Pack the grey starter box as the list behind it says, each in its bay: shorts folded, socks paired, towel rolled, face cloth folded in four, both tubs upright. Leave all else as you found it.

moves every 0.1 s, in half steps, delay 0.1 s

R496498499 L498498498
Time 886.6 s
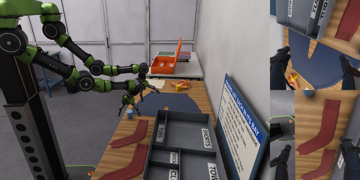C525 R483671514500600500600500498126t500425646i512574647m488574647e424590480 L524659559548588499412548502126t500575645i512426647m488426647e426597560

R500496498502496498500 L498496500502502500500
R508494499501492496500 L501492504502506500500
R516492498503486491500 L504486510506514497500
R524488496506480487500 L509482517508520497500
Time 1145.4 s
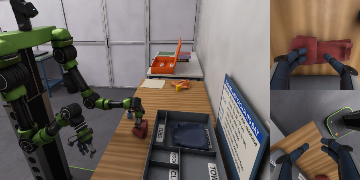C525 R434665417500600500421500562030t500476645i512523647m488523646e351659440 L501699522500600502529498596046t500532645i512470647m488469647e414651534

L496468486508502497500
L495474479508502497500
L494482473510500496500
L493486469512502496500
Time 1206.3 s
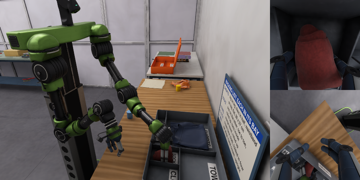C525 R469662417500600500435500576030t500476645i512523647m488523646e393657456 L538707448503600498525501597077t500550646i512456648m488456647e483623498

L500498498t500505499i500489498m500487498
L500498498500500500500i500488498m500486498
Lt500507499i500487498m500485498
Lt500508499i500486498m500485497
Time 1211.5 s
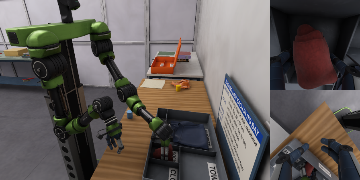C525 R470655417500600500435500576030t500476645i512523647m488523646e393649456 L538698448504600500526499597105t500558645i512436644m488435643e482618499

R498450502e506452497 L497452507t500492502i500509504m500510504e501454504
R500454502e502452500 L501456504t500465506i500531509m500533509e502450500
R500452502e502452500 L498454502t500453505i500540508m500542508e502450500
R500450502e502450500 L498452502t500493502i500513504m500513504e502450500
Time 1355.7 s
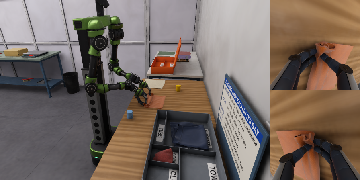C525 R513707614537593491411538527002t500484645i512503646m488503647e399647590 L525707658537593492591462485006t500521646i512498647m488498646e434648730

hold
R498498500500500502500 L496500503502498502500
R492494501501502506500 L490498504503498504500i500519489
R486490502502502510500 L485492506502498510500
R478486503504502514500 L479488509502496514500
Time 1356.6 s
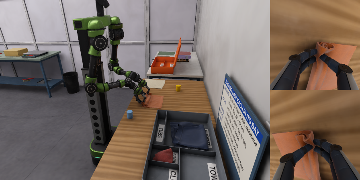C525 R507703616523597495408524530001t500485645i512503646m488503646e399647589 L519704660523597494596476486005t500520645i512498646m488498646e433647731

R468482505508500527500 L469480509506500527500
R476480504509500529500 L477480508507500529500
R488480502509500531500 L489478506505500532500
R498480500509500533500 L500480502505500534500
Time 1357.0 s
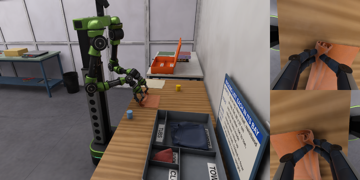C525 R502700617507600500405507531001t500485644i512503646m488503646e401648592 L514700661506600498599493486005t500520645i512497647m488497646e434648728

R506480497509500533500 L508480499506500536500
R510480496511500533500 L510480498506500536500
R514484496511500533500 L514482498505500534500
R517486495511500533500 L520486497505500534500
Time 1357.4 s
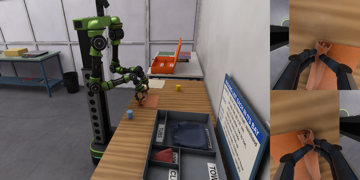C525 R503697616487599507406486531000t500486644i512504646m488503647e410650598 L515697661485599500598515486005t500519644i512496647m488497647e441651718

R521488495509500533500 L524488496505500534500t500476489
R525490492509500533500 L528488496505500534500
R527492492509500531500 L528490496505500534500
R527492492511500531500 L527492494505500532500
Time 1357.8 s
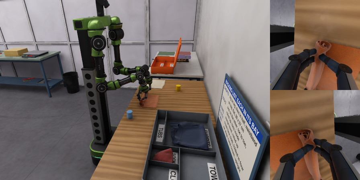C525 R507696615468594513411465529000t500486644i512504647m488503647e425652601 L519696660465594503593535486005t500518644i512496647m488496647e452652709

R525494492511500531500 L525496494505500532500m500519489
R525500492509500533500 L525500494505500532500
R525506494509500533500 L526506496505500534500
R527508494509500531500 L528508496505500534500i500522488
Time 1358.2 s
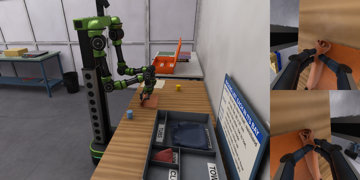C525 R511695614449584518420446526000t500487644i512504647m488503647e440651603 L524696659447585506584553488005t500517644i512495648m488496647e465651701

R531510493511500529500 L532510495505500532500
R533512491508500527500 L533512493504500528500
R537512490508500525500 L537512492504500526500
R537514490508502523500 L537512492504500524500
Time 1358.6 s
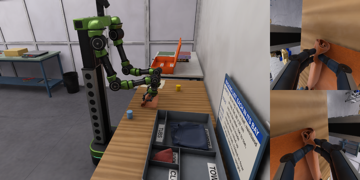C525 R517697613435573523431431523000t500487643i512504647m488503647e454648602 L529698657432573508572569489004t500516643i512495648m488495647e478647695

R537514490507500517500 L539512492503500518500
R537514490504500514500 L537514492502500514500
R535512490504500510500 L535514492502500510500
R533512493502500510500 L531512493502500510500
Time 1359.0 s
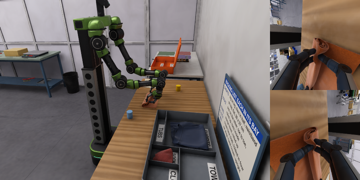C525 R524700611428565526438424520000t500487643i512504647m488503647e467643601 L536700656425565510564576491004t500516643i512495648m488495647e490642690

R525510494501500508500 L525510494
R519508495 L519508495501500504500
R512504496 L512504498
R504500497500500500500 L506500499500498502500
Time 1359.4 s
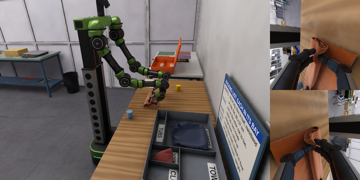C525 R528702610426562526441421519000t500487643i512504647m488503647e473639601 L540702655422562510561578491004t500516643i512495648m488495647e496638688

hold
R498498500
hold
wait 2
R500504500496500486500m500481489 L500502502498500484500t500479491
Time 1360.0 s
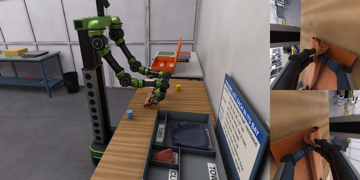C525 R528702610426562526441421519000t500487643i512504647m488503647e474639601 L541702655422562509561579491004t500516643i512495648m488495647e497638688

R502508498492500473500t500514494i500489493m500490493 L500506502495500470500t500486494i500514491m500512492
R500506498488500463500t500498499i500508498m500509498 L500504502494500462500t500501500i500494497m500493498
R500500498488500459500t500485502i500518500m500522500 L500498500494500460500t500512502i500480498m500479499
R500496500486500460500t500481502i500521500m500525500 L502496500494500459500t500515503i500477499m500479500
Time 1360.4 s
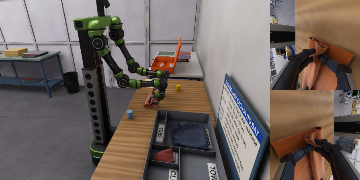C525 R529703610437574523430433523004t500487643i512508646m488508646e464644602 L542703655433574508573567489009t500517643i512491647m488490646e487643691

R502496500486500462500t500482503i500521501m500523501 L502498500495500458500t500515502i500478499m500478500
R504498499488500461500t500492501i500512500m500510500 L504498499495500458500t500507501i500490500m500490500
R504500499488500461500t500499500i500505500 L504498499494500460500t500501500i500497500m500497500
R502500500488500459500m500499500 L502500500494500460500i500501500
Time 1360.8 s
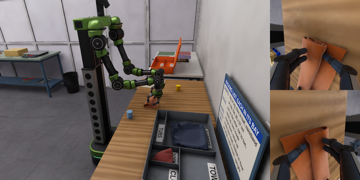C525 R531703609457589516416454528044t500468646i512529647m488530647e452648603 L543703654455589505588545488045t500532646i512469646m488469646e475648696

R500500500488500459500 L502502500494500459500
R500500500488500459500 L500502500494500459500i500501500
R502498500486500462500m500499500 L500500500494500459500
R502496500486500462500 L498496500494500459500
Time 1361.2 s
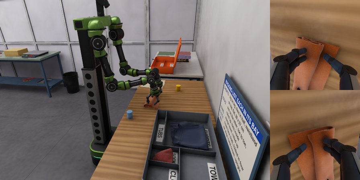C525 R532703609480598509407479530043t500470645i512529647m488530646e439651603 L544704654478598501597522486043t500530645i512470646m488470646e464651702

R500492500488500463500 L498492500494500460500
R498494500492500473500 L498492500496502472500
R498492500i500499500 L498492500
R500480500 L498480500
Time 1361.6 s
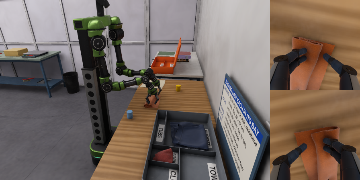C525 R532702609500600502405499531042t500470645i512529647m488529646e430652602 L545702654499600498599500485043t500530645i512471646m488470646e456652706

R494464501499500496500 L492464501500500498500
R462452514498498484500 L455452507496502485500
R429450525496496472500 L417452513494502473500
R431464523496496474500 L421464514494502475500
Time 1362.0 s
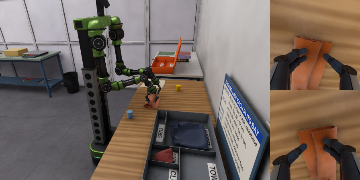C525 R530697610506600501405505531042t500470645i512529647m488529646e421652601 L541697655505600497599495485043t500530645i512471646m488470646e448652712

R457480513 L453480509496502486500
hold
hold
hold
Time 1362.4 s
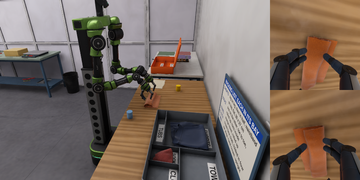C525 R522693612515599499405515529042t500470645i512529647m488529646e414651599 L533693656514599494598485484043t500530645i512471646m488470646e443651717

hold
hold
L494496501
L494496501
